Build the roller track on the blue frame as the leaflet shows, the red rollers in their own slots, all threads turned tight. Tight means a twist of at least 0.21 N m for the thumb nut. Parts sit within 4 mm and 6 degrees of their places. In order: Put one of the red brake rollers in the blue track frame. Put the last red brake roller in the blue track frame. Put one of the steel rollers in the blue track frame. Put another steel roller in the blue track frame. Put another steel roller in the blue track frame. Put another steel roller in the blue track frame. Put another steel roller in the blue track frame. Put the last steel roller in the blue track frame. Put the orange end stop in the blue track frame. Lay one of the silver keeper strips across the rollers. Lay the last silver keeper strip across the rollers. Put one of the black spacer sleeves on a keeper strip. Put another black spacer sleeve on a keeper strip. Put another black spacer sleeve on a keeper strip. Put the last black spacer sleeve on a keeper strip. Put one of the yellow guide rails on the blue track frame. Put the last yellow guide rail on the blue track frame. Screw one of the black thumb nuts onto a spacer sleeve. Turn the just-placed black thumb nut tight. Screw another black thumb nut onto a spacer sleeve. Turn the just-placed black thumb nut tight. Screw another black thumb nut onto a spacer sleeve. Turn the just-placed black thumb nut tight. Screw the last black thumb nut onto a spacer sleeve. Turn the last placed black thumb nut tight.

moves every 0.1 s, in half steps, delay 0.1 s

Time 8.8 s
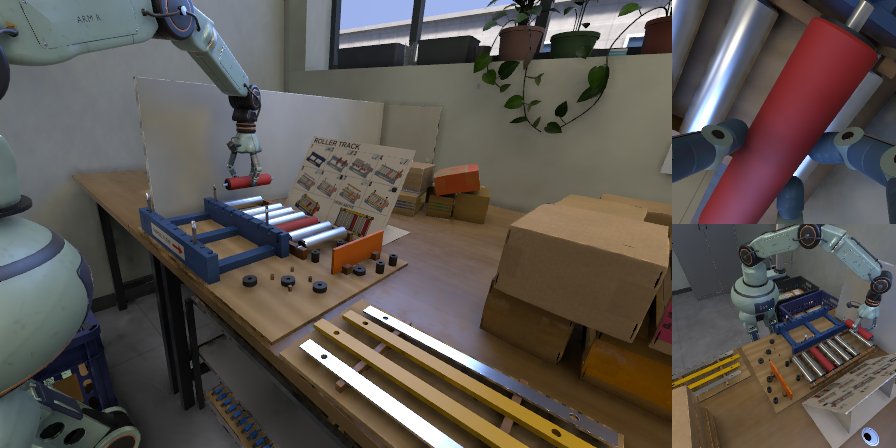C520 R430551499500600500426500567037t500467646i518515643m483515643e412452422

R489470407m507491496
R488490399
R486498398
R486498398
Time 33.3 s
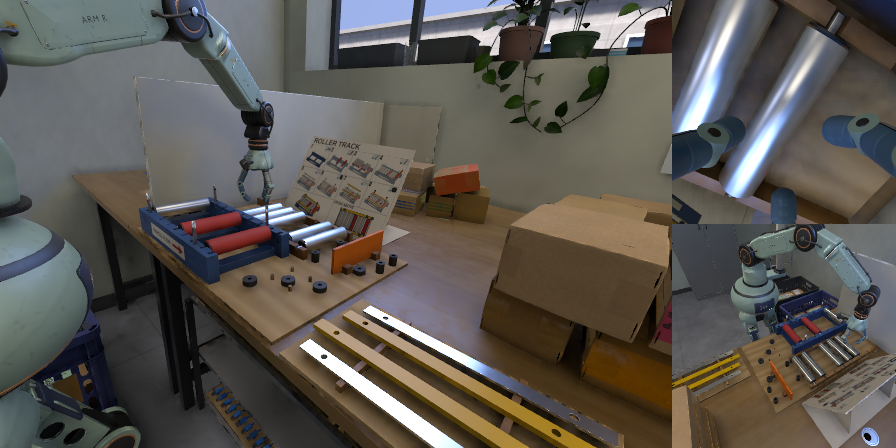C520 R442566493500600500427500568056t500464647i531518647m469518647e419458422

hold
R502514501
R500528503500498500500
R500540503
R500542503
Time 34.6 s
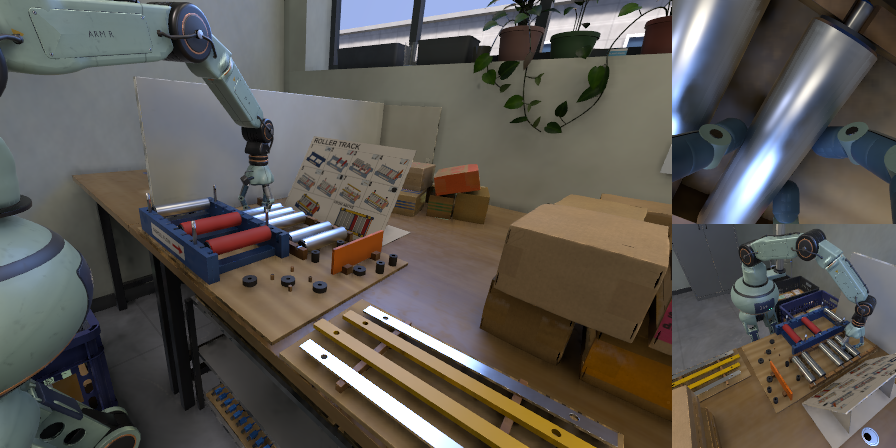C520 R442578493500600500426500567039t500466646i519514643m480514644e420467425

Ri497491499m504491498
Rt500516495i497490498
R500498500i497489497m503490497
R500484500
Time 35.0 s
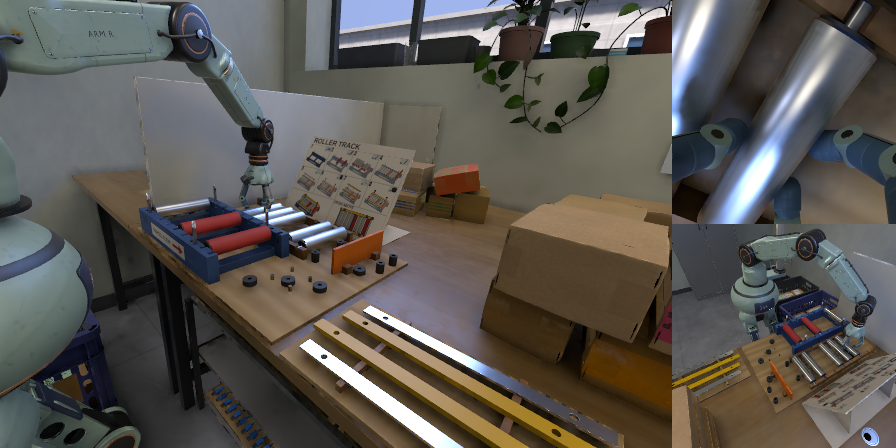C520 R442578493500600500426500567039t500466646i519514644m480514644e420467425

R500466500i498488497m503489497
R500438500
R500416500i499488497m502488497
R497402498
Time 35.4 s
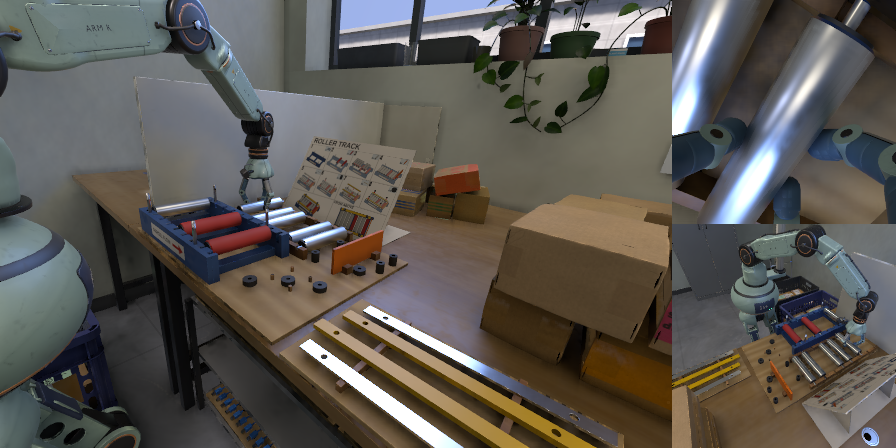C520 R442568493500600500426500567039t500465646i520513644m481514644e419458422

R487402490502500501500t500517495i499488498m500488498
R464422474503500505500
R439446458505500509500t500518494i500488498m500488498
R423472445509500512500t500518495i491493495m509494495
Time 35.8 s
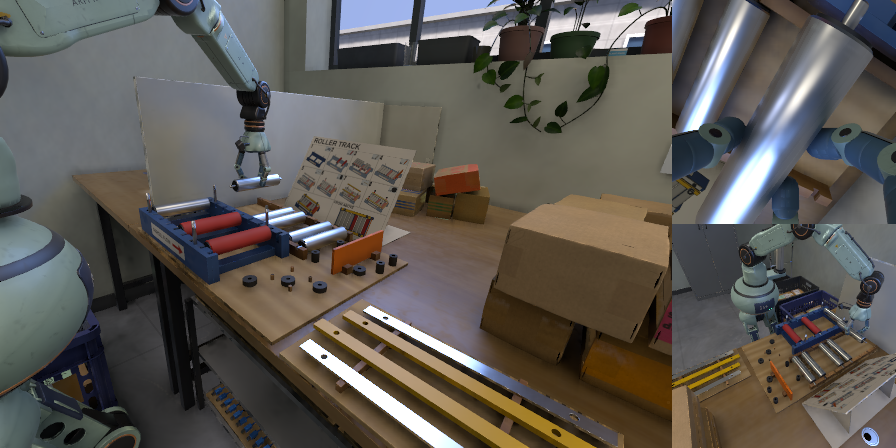C520 R437550490498600503426496567039t500464647i520513645m480512644e415441415

R418490439510500513500
R418498439509500512500
R414498438509500512500
R414498438510500513500
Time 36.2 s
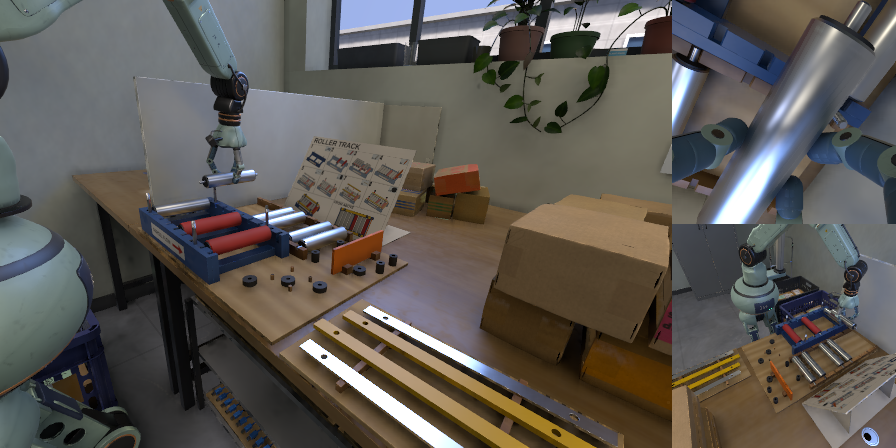C520 R418548477489599510427485567036t500466647i517515644m483515643e409427406

R416502439510500513500
R428510446509500512500
R442522457505500509500
R464542474502500507500
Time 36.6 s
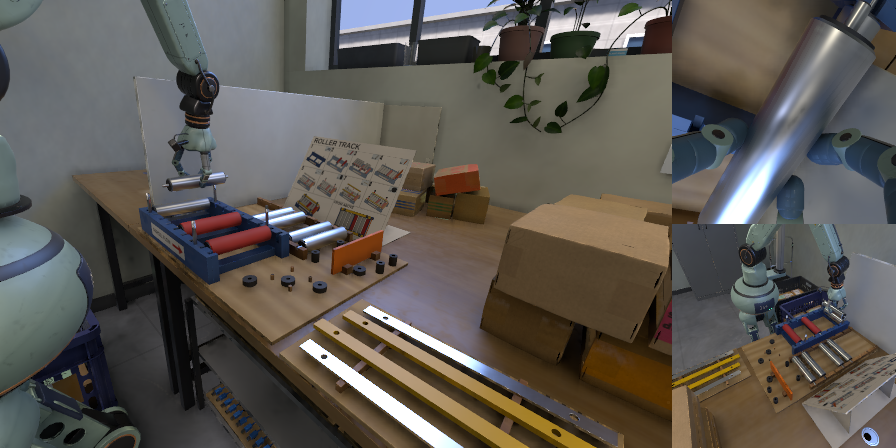C520 R401549465482597518429474565036t500466647i517515643m483515643e405421401

R483554489
R495550496
R500536500
R500518500
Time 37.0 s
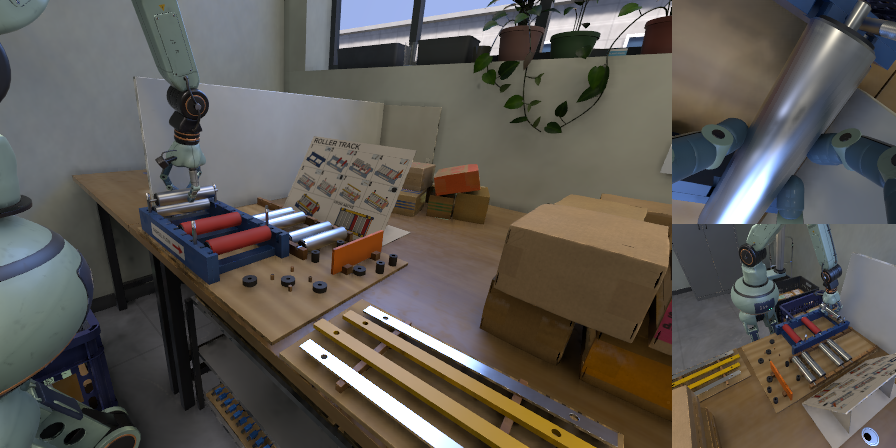C520 R398560463480596518429473565036t500466647i517515643m483515643e406426406

hold
hold
R506506499495498506500
R508512499490498510500
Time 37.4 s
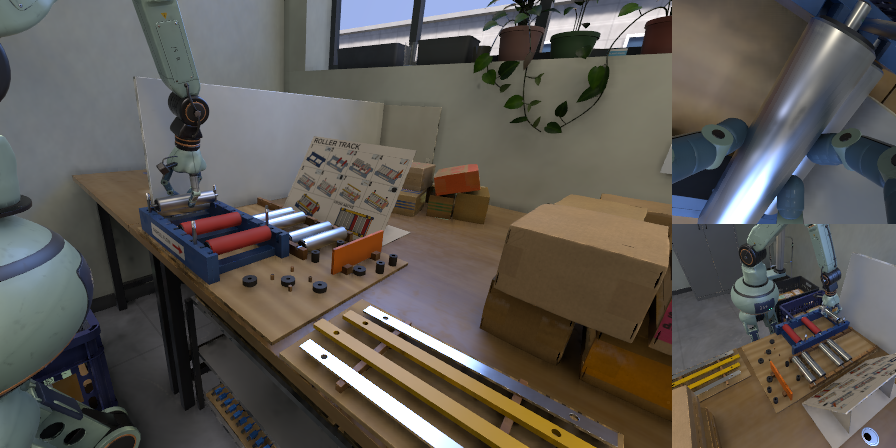C520 R398561463479596518429472565036t500466647i517515643m483515643e406428407

R509512505492498507500
R508510506
R505510504501500498500
R502510501505500497500
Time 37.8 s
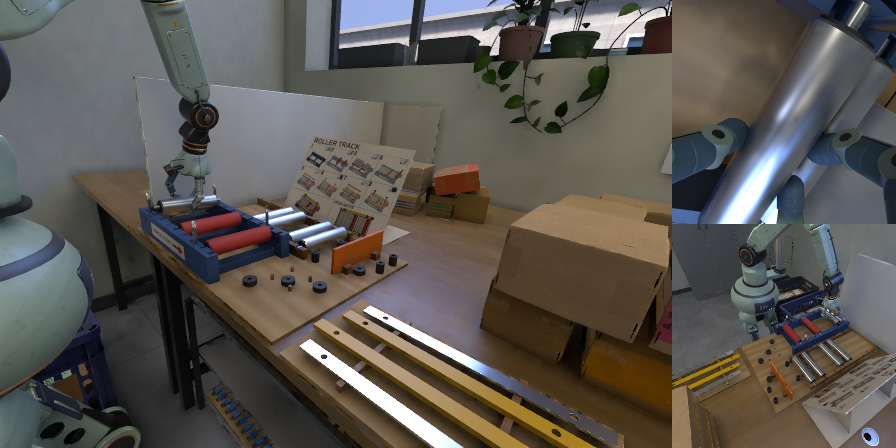C520 R399564463475596513430472566035t500466647i517515643m484515643e408431410

R498510499505500497500m503491498
R498510499502500497500
R498508499501500498500
R498508499t500512496i496494498m504494498
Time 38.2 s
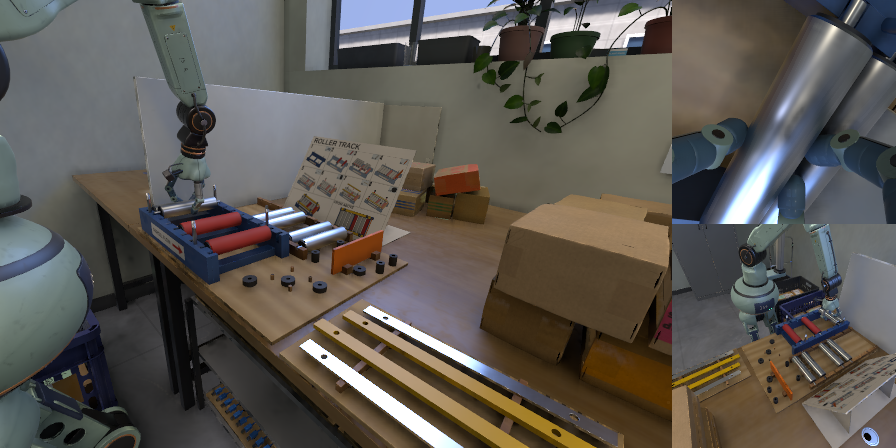C520 R399567463477596516429472565035t500466647i516514643m484515643e408431410

Rt500504499i499498499m501498499
Rt500499500i501500500m499501500
Rt500497500i503501500m497502500
Rt500497499i504501500m496502500
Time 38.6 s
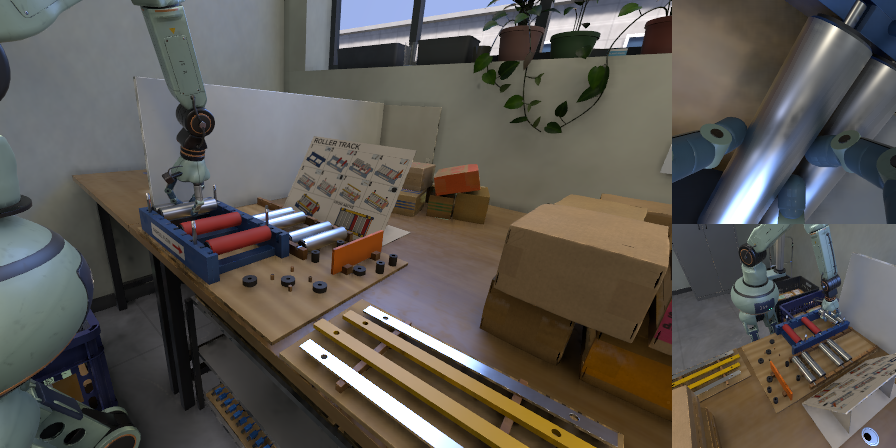C520 R399568463477596516429472565037t500464647i516515643m484515643e408432411

hold
Rt500499500i502501500
Rt500502500
Rm499501501
Rt500502500m498501501
hold
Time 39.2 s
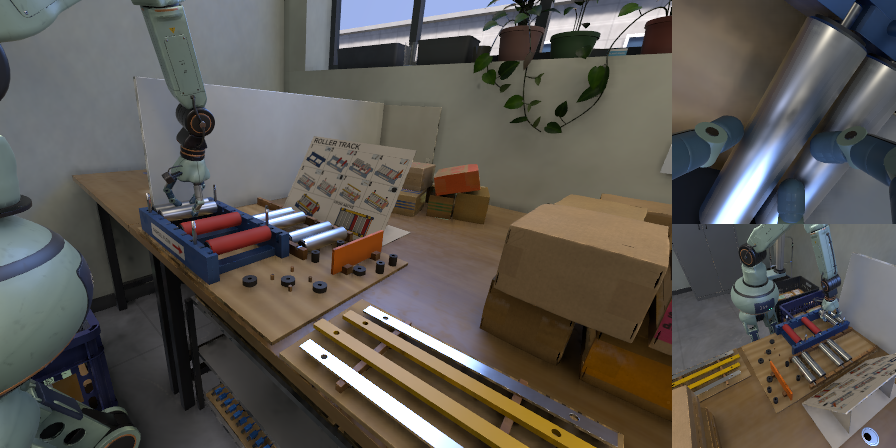C520 R399567463477596516429472565042t500464647i519516643m481516643e408432411

hold
R504484498t500501500m498502501
R508466496
R511440493i504502501m496501501
R515424494i508502502m493501502
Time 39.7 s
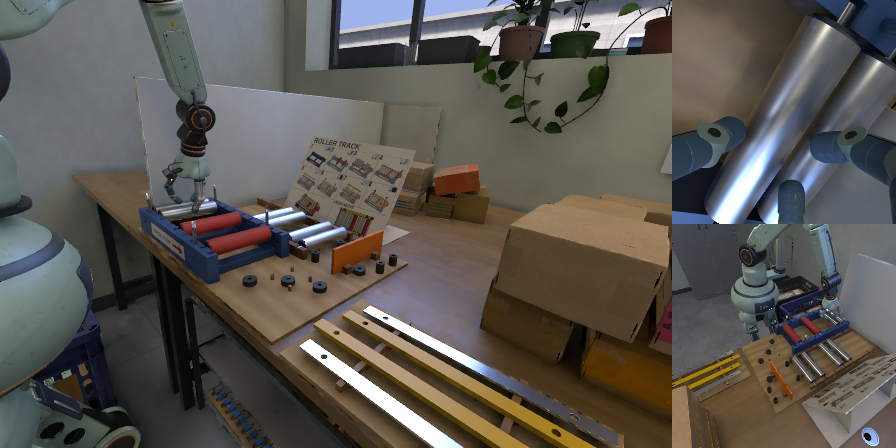C520 R400562462477596516429472565043t500464647i520516643m480518643e408427406

R539434508497500495500i509502503m492500502
R566456526495500491500i508501502m493500502
R584478538491500488500
R592494541490500487500i503500501m497500501
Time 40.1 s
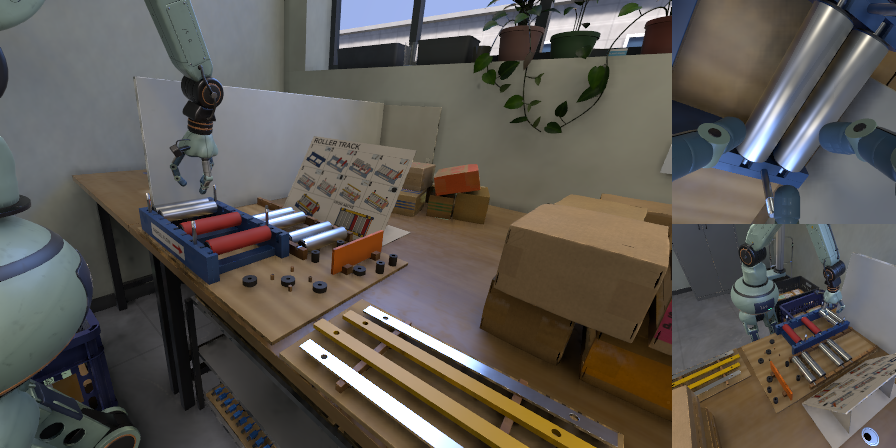C520 R410550465481597514428477565053t500465647i529518646m471518646e410424402

R596500542490500487500
R596502542491500488500
R596502542493502487500
R595504541491502485500
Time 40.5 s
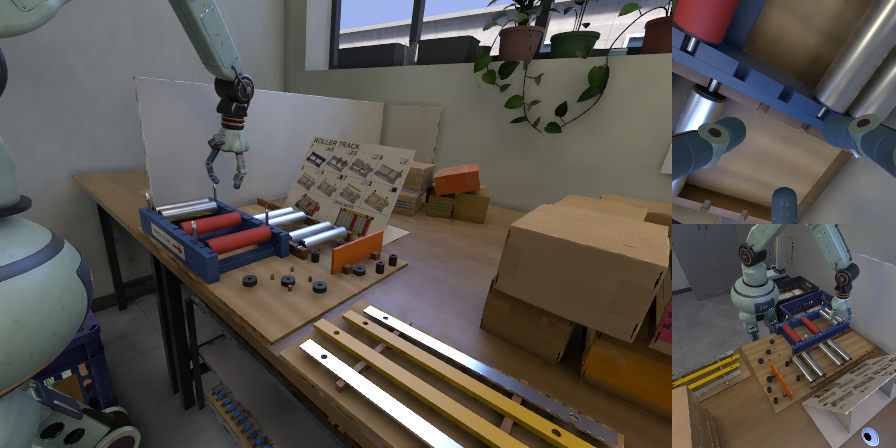C520 R432550474490599507427488567055t500465647i531518647m470518646e417433408

R589516539493500487500
R579536536494500488500
R556556526496500492500
R529568515498500496500
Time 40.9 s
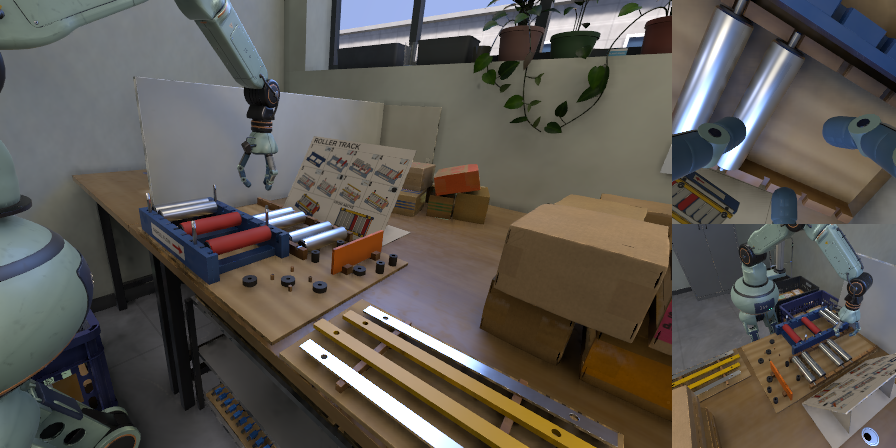C520 R450555482498600501426498568055t500465647i531518647m469518646e424447415

R511560506500500497500
R503542502
R500520500
hold
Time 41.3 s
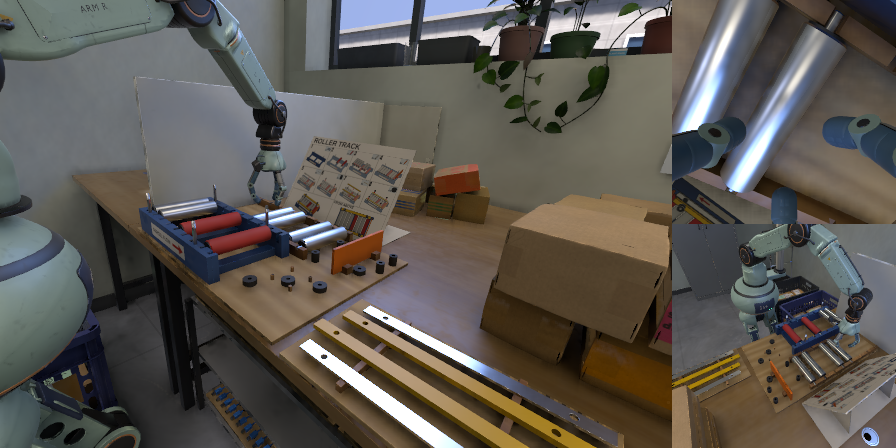C520 R453566483499600500426500568055t500465647i531518647m469518646e425454418

hold
R499514502
R499530502
R500540500
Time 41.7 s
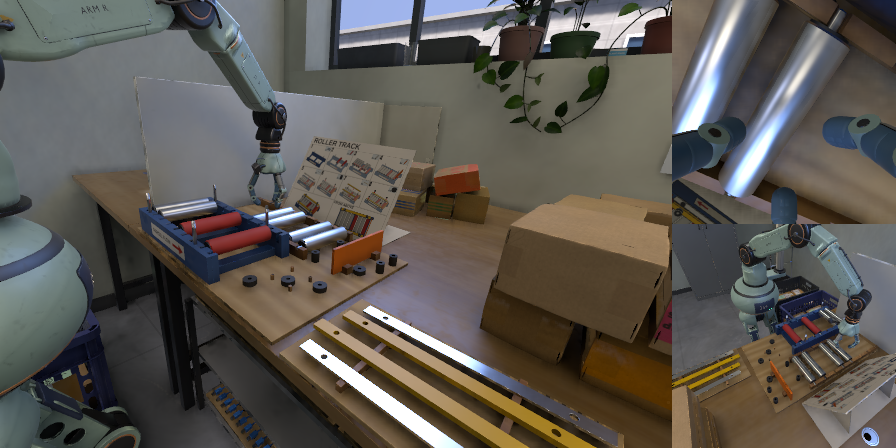C520 R453568483500600500426500568055t500465647i531518647m469518646e425456419

R500542500
R500538500
R500528500t500506500i495497500m505497500
R499516502t500502500i498499500m502499500
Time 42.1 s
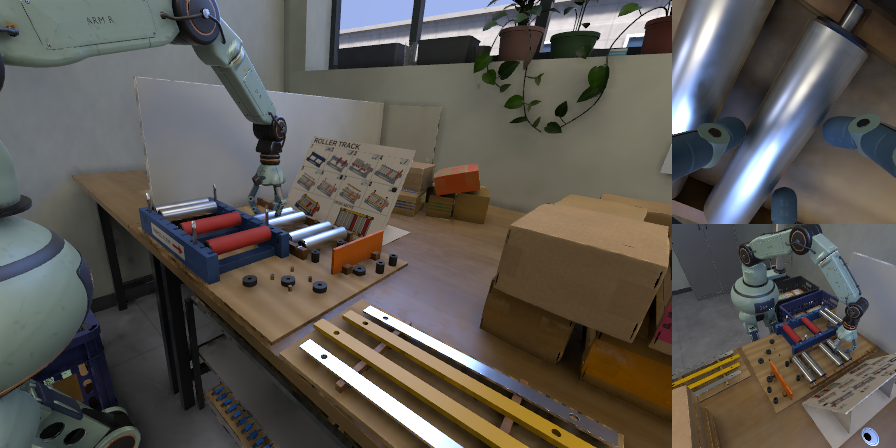C520 R453576483500600500426500568055t500465647i531518647m470518646e426461420

R498506503t500506498i493496498m507496498
Rt500511496i488492495m512492495
Rt500515495i484490493m516490493
hold
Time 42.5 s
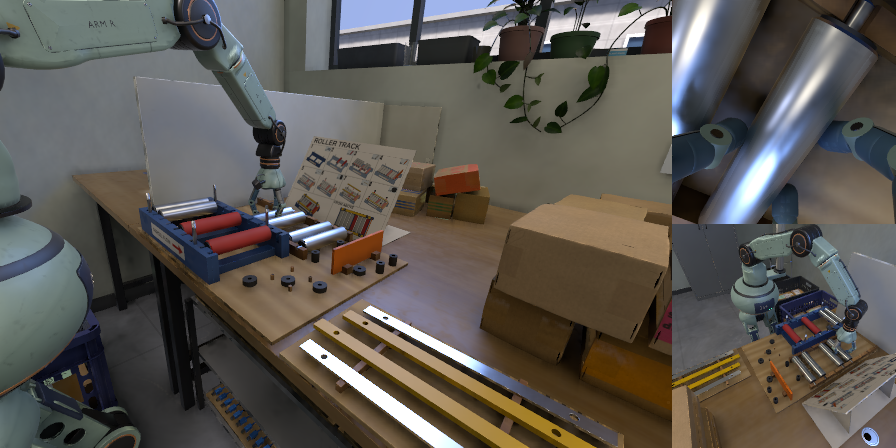C520 R453578484500600500426500568043t500466646i523515645m477515645e426462421

Rt500516495i489491495m511491495
Rm508491497
Ri493492497
R500496500
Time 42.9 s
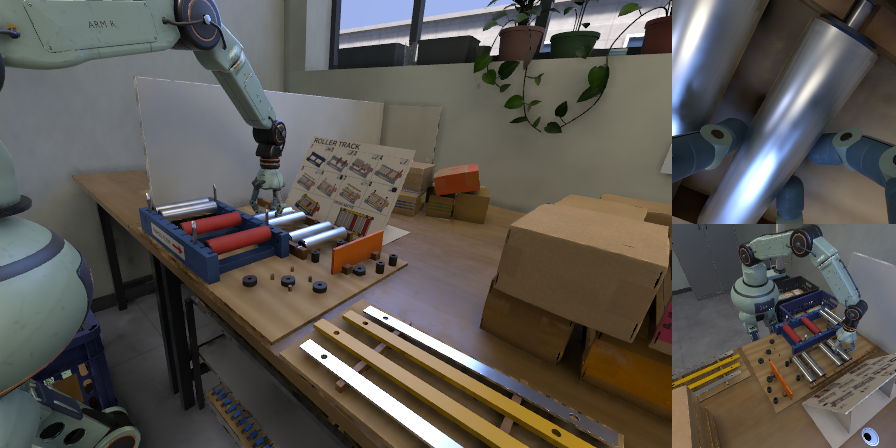C520 R453578484500600500426500568035t500466646i516514643m484514643e426462421

R500484500
R500464500
R500438500
R498416499
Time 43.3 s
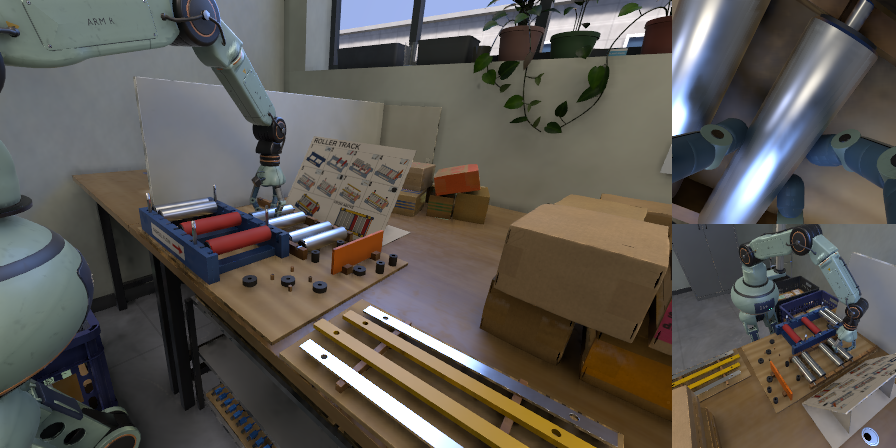C520 R453573484500600500426500568035t500466646i516515643m484515643e425457419

R494402498
R486404492502498501500
R461424475503498505500
R436446458507500508500
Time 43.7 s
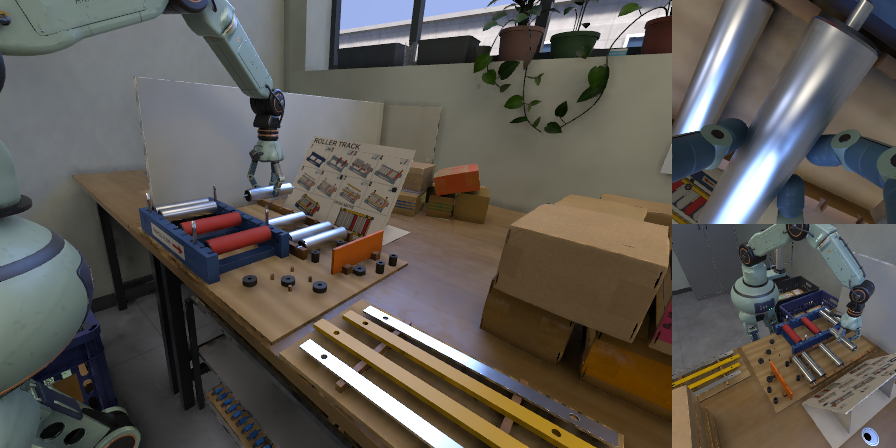C520 R450553482499600502426498567035t500466646i516515643m484515643e422441412

R419472447509500512500
R413490445509500512500
R412500444509500512500
R412500444510500513500
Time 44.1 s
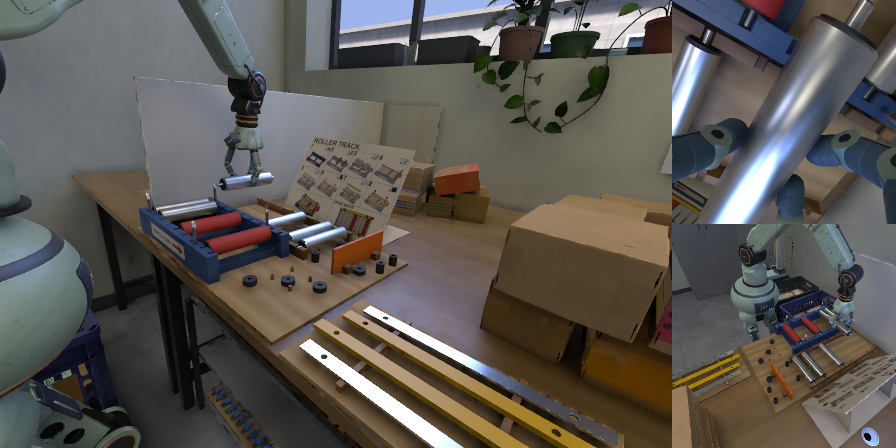C520 R433548471492599509426488567035t500466646i516515643m484515643e415427404

R413498442510500513500
R415500444509500512500
R424512451509500512500
R438524462507500511500
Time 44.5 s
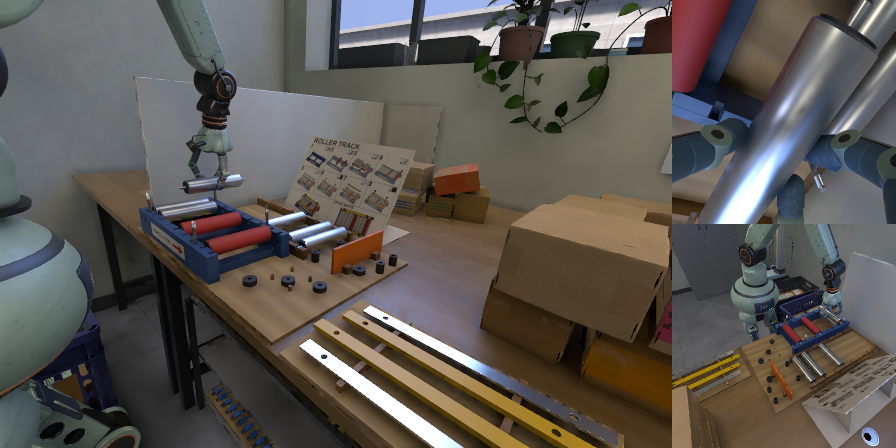C520 R416548461485598516428478566035t500466646i516514643m484515643e411420398

R463542476
R483552489500500503500
R495550496500500503500
R500536500
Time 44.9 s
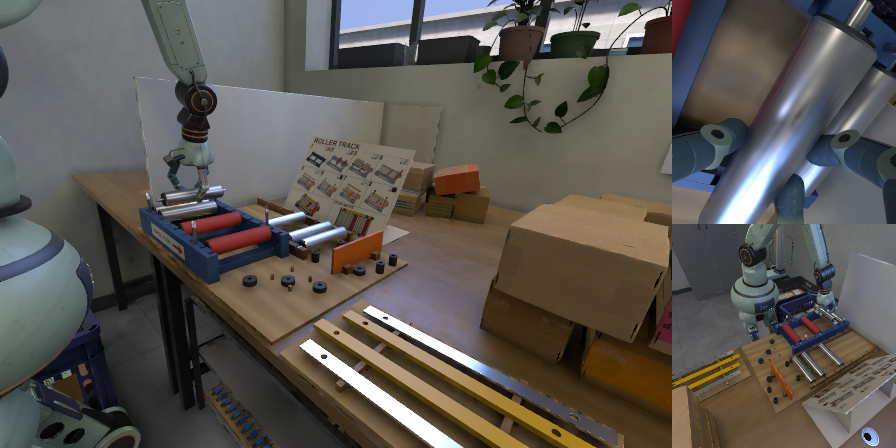C520 R406558455480596519429473565035t500466646i516514643m484515643e410423402

R500518500
hold
hold
hold
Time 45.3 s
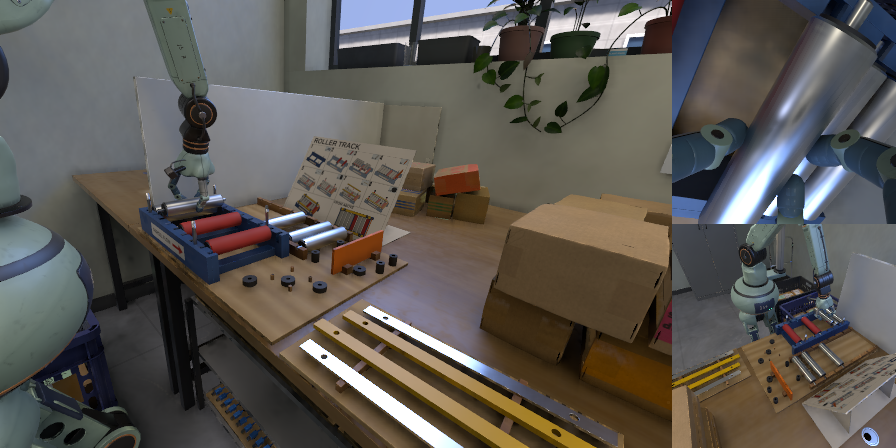C520 R406562455480596519429472565035t500466646i516514643m484515643e411425403

R503504500495500503500
R504510498492500507500
R506510502493500505500
R506508505
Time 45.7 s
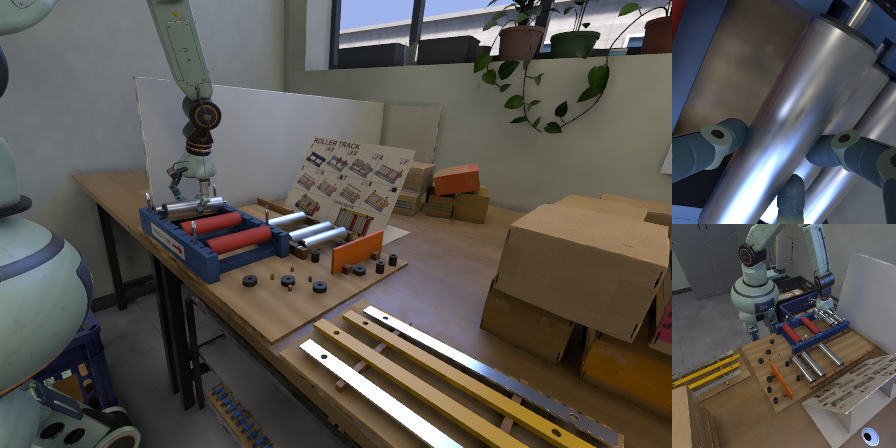C520 R407563455477596515430473566035t500466646i516514643m484515643e412427405

R503510505504500498500
R500512500505500497500
R500510497504500495500
R498508496502500497500
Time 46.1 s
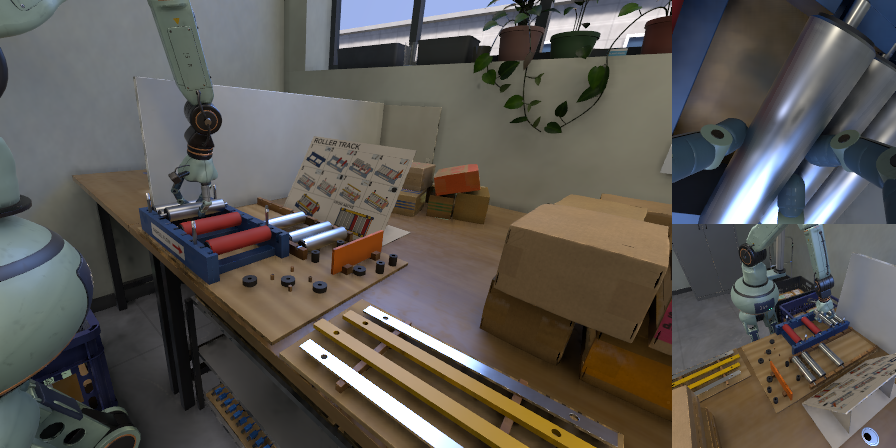C520 R407566456479596517429472565035t500466646i516514643m485515643e412428406

R497506498
R498508499t500513497i496494498m504494498
Rt500504499i499498499m501498499
Rt500499500i501501500m499500500
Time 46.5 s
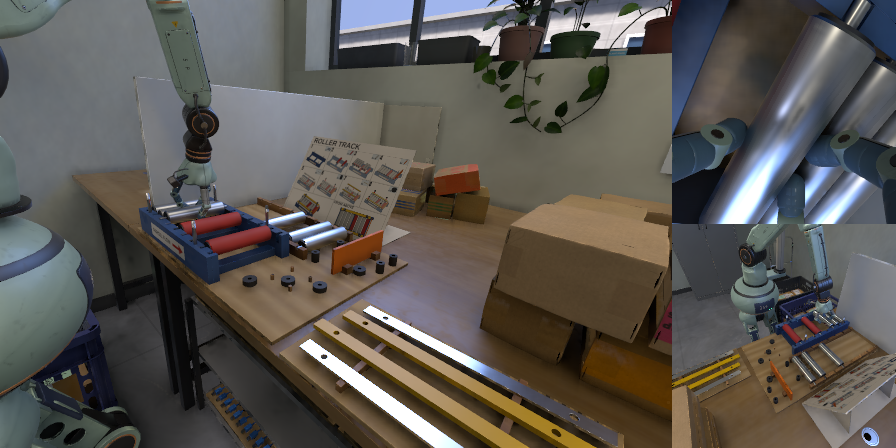C520 R407568455479596518429472565035t500465647i516514643m485515643e412429407

Rt500497499i503502500m497502500
hold
hold
hold
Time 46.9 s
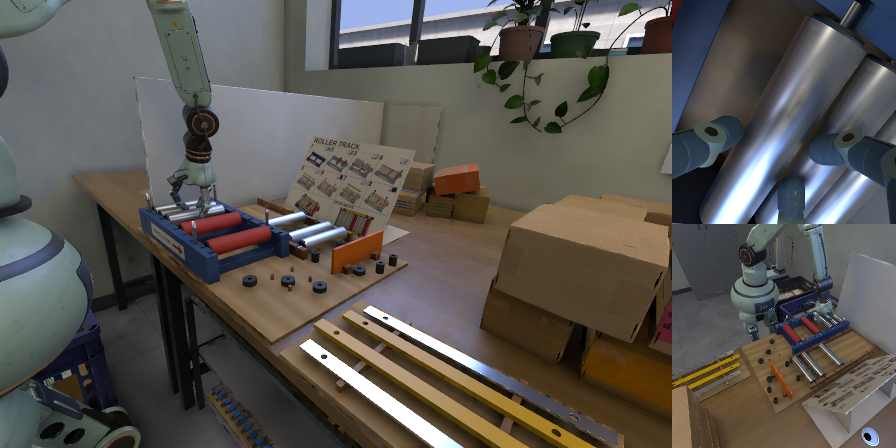C520 R407567455479596518429472565040t500463646i518516643m483516643e412429407

hold
R504484495t500503500m498501500
R508464493m498501501
R509438492i507501502m493502502
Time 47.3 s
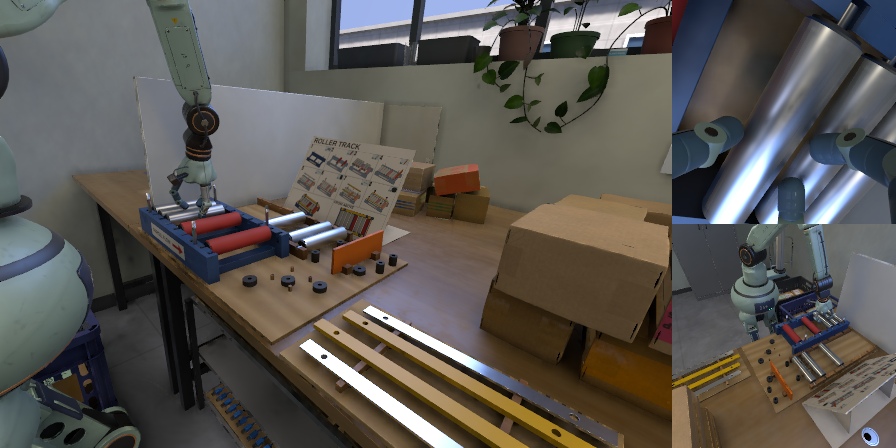C520 R408564455479596518429472565041t500465646i518516643m481517643e412426404

R515422494t500500501i510502503m490502503
R542434508497500495500i510502503m490501503
R572458525492500491500i507501502
R591482536490500490500m496500501
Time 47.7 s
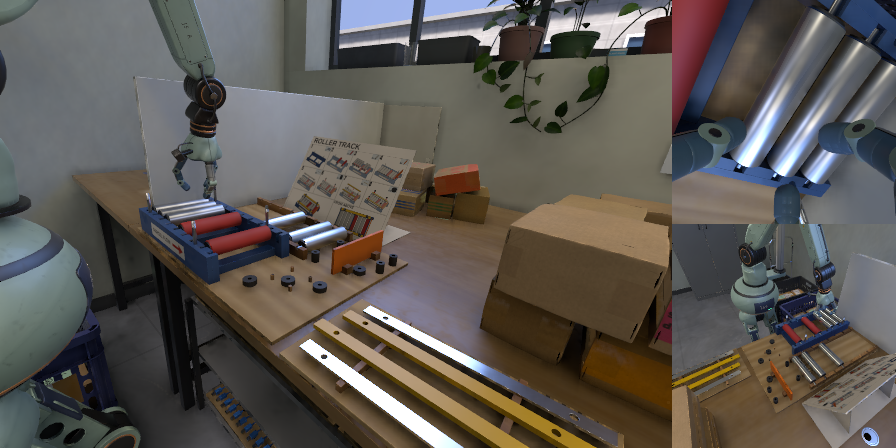C520 R417550456482597516428476566053t500465647i528518646m471518647e412420397

R600496540490500490500m498500500
R602502539489500489500i502500500
R602500539490500487500i501500500
R599500539491500488500
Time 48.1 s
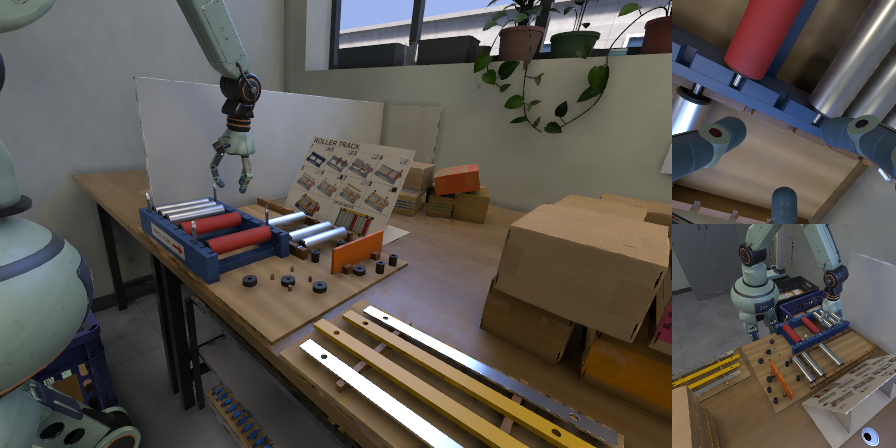C520 R439549464490599508427487567055t500465647i531518647m469518647e420427402

R599504539491500488500
R596518537493500487500
R584534532493500487500
R557556524495500491500
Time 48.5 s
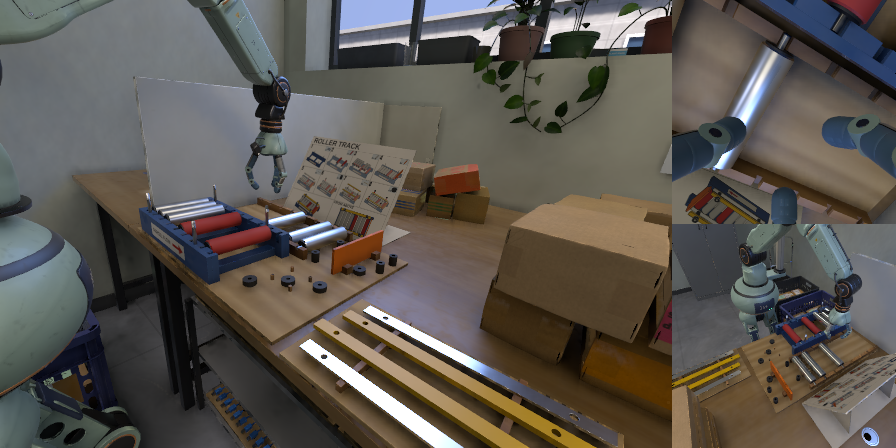C520 R460553472498600502426497567055t500465647i531518647m469518647e428440408

R532572515
R512562507500500497500
R502542501
R498522499
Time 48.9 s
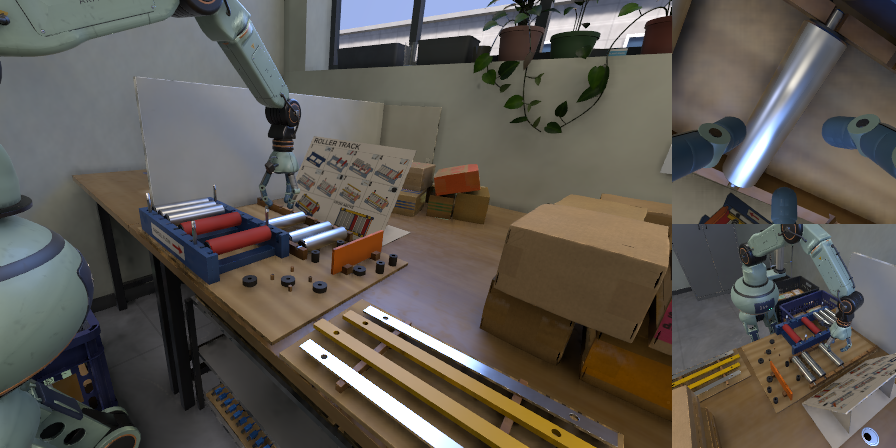C520 R464565474500600500426500568055t500465647i531518647m469518647e431450413

hold
hold
hold
R499514502
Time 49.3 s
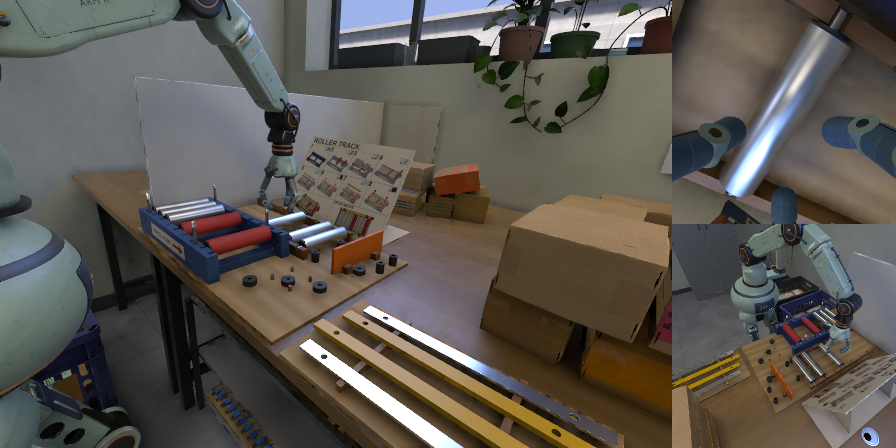C520 R464566473500600500426500568055t500465647i531518647m469518647e431451413

R497528500
R498540499
R500542500
R500536500
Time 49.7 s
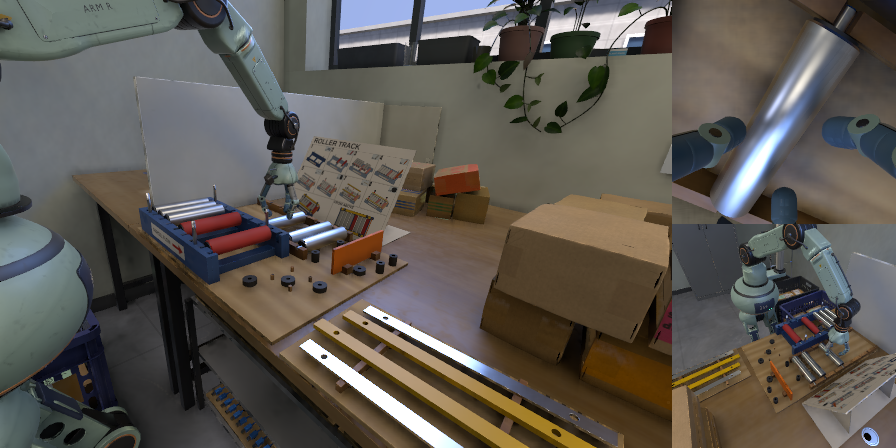C520 R464574473500600500426500568055t500465647i531518647m469518647e432455415

R500528500t500506500i495497500m505497500
R499516502i491495500m509495500
R496506502t500502499i498499499m502499499
Rt500507497i494496497m506496497
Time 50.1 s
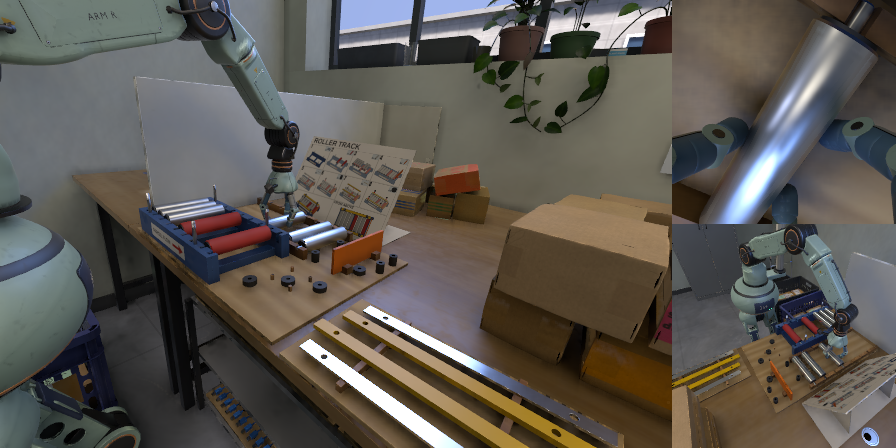C520 R464578474500600500426500568048t500466647i526516647m474516647e432458416

Rt500513495i489492494m511492494
Rt500516495i486491494m514491494
hold
Rt500517495i490491496m510491496
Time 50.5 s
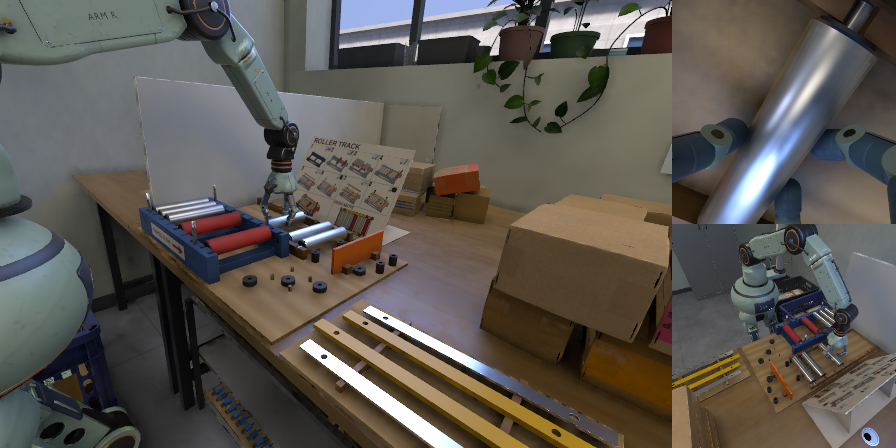C520 R463578474500600500426500567037t500466646i518515643m482515643e432458416

hold
R500496500
R500482500
R500462500
R500436500
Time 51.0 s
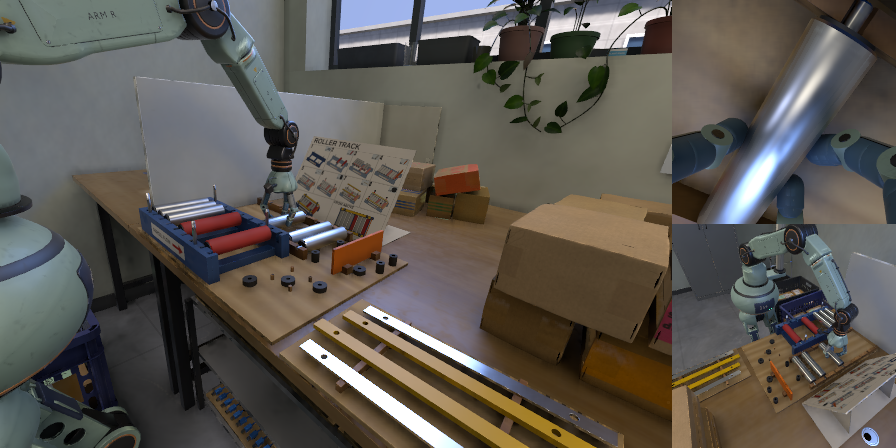C520 R463576474500600500426500567035t500466647i516515643m484515643e432457416

R500414500
R494402498
R483400492
R456422476498500499500
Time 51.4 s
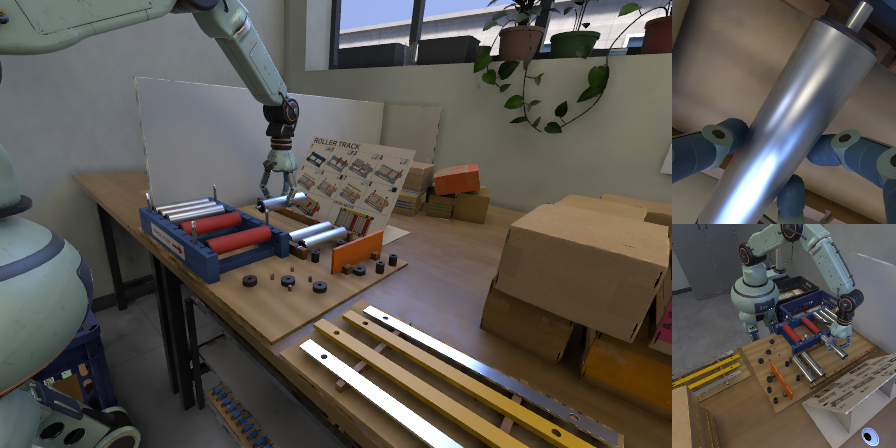C520 R462557473500600501426500568035t500467647i516515643m484515643e428442410

R428450462497500498500
R414476454497500498500
R409492451497500498500
R405500449496500499500
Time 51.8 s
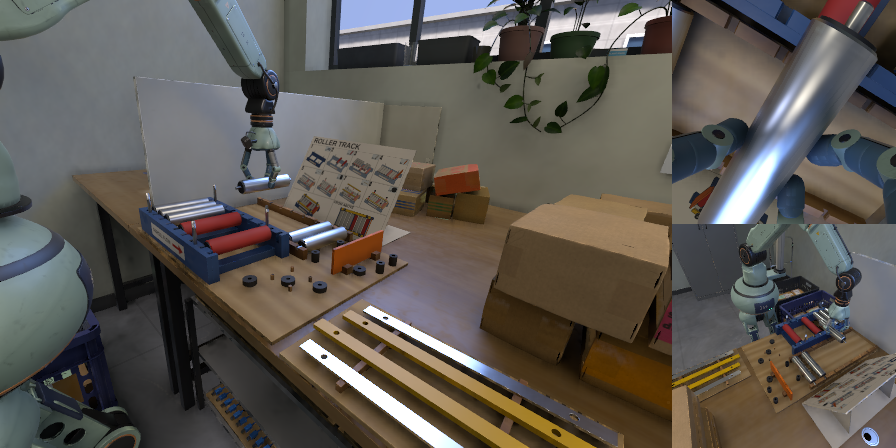C520 R447548465502600500426502568035t500467647i516515643m484515643e418428403

R405500449496500499500
R407498450495500496500
R407500450
R419512457496500499500
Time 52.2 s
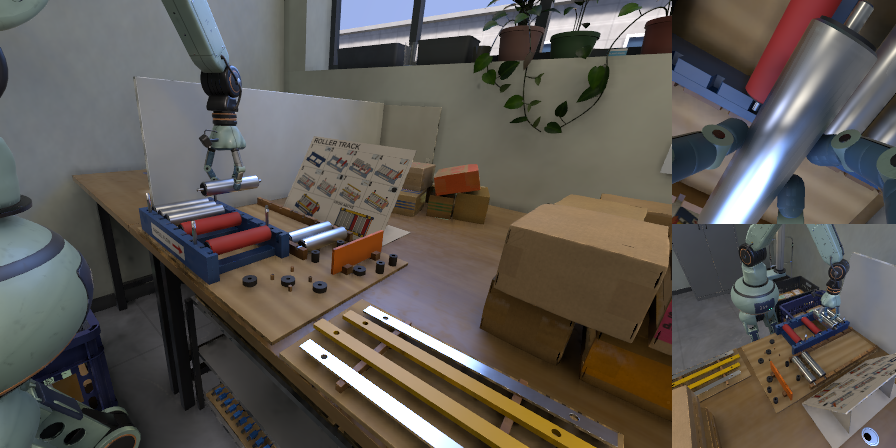C520 R426548454505600497426505568035t500467647i516515643m484515643e408420399

R437526466
R462546480
R483556492500500500500
R495552496
